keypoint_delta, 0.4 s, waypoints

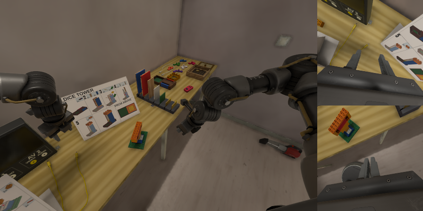R 106 496 370, -29 91 30, 72 1 69, 6. L -442 482 337, -32 94 13, 37 0 93, 52. Base. Camera 699, 0 67 74, 100 0 0

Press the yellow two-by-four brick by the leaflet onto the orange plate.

R500500500496500497503500503 L417535473476501480519502470 B500500500
